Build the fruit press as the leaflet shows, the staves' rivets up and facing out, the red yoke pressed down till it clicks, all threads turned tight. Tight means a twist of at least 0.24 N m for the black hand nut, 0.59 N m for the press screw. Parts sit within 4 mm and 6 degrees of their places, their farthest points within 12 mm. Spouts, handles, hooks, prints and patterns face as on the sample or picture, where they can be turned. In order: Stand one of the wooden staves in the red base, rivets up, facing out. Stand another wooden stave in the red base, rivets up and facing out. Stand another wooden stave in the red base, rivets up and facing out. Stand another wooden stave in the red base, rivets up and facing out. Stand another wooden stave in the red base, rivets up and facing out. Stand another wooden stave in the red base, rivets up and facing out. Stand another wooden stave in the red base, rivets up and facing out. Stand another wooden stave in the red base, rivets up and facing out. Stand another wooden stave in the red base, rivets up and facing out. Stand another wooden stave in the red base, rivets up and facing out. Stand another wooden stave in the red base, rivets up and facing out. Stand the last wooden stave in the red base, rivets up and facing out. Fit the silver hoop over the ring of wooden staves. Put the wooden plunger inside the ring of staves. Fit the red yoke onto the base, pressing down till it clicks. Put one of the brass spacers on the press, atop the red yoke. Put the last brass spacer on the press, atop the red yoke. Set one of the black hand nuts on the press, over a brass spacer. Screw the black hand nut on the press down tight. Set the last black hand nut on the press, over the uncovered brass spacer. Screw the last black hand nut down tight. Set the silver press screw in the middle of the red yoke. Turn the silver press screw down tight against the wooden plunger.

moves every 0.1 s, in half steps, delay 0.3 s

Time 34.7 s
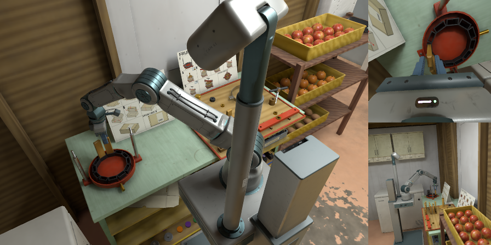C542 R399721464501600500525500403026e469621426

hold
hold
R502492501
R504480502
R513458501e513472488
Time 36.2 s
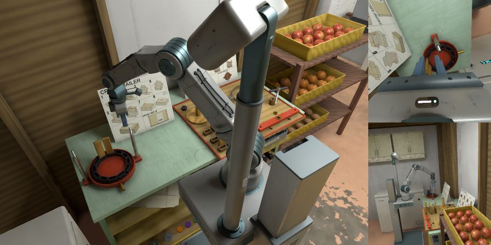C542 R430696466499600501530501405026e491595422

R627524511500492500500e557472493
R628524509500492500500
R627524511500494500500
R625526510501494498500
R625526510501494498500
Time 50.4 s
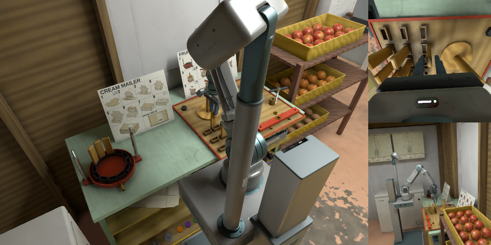C542 R531723509501600500445500583026e519596453

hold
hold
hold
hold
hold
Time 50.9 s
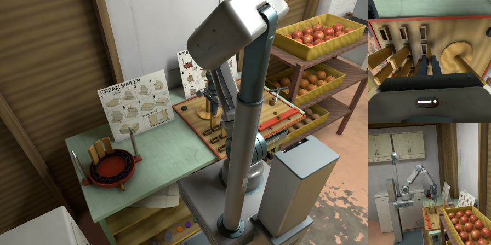C542 R531723509501600501445500583011e519597453

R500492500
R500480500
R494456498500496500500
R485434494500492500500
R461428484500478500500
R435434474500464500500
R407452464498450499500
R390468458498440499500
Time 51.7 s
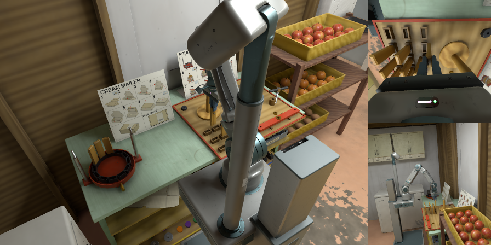C542 R529713509501600501441500581011e520590444

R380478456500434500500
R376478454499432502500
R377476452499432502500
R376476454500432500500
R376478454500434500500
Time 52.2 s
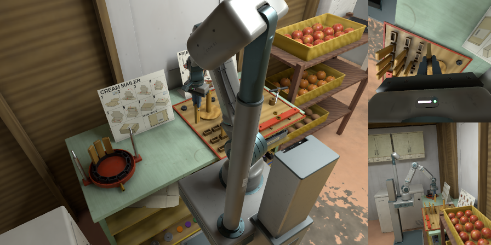C542 R502702499501600501410500543011e517585432

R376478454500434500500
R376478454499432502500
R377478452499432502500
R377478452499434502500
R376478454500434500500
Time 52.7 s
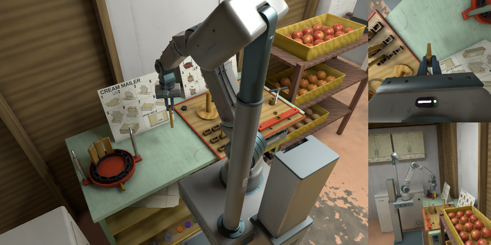C542 R470696486501600501401501483011e510586427

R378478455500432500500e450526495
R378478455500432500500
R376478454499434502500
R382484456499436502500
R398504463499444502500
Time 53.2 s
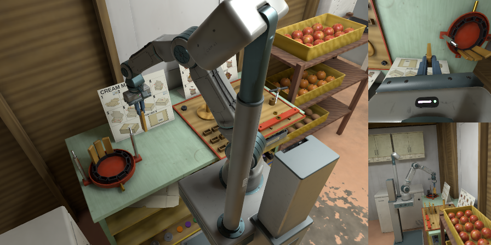C542 R438691474500600500429500429011e499592426

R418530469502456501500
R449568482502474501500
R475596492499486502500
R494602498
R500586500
